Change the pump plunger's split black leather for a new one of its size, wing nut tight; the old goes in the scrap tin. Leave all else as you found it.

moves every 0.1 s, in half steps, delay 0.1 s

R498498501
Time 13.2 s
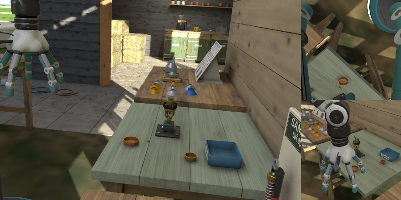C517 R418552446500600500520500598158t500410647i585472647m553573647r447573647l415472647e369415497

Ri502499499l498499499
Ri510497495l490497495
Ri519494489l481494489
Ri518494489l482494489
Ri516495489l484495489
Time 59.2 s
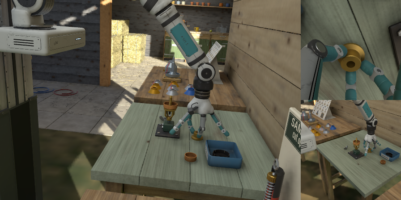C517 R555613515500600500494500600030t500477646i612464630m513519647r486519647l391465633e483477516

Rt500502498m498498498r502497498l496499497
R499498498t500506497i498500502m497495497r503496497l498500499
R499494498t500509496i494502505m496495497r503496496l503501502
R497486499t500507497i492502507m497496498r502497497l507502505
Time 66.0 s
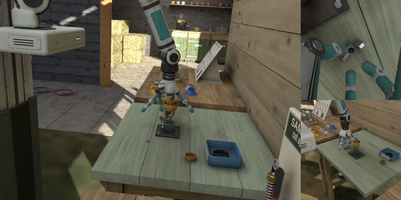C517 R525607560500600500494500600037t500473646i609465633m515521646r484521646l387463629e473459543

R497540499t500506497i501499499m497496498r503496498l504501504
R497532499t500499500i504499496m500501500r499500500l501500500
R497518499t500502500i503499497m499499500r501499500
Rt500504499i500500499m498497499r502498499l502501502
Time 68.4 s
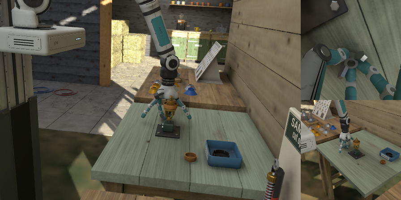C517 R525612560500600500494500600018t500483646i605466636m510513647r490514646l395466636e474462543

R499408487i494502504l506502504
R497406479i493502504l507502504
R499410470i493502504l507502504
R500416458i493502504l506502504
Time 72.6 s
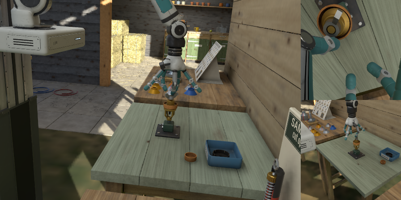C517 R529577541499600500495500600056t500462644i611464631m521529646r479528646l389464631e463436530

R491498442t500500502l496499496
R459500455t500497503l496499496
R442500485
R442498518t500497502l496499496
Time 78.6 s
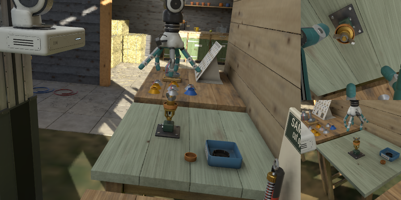C517 R522552529500600500494500600106t500439647i613463629m536550647r464550647l389464631e447421522

R498496496
hold
hold
hold
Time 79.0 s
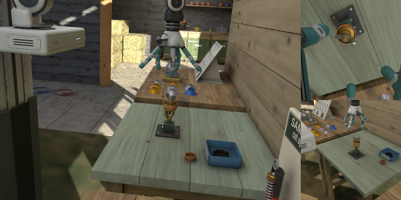C517 R522552529500600500494500600106t500439647i613463629m536550647r464550647l389464631e447420522

hold
hold
hold
hold
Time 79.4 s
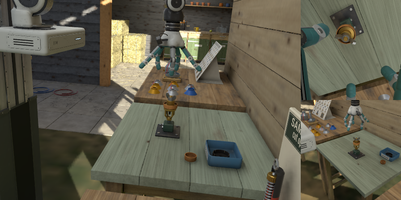C517 R522552529500600500494500600106t500439647i613463629m536550647r464550647l389464631e447420522

done
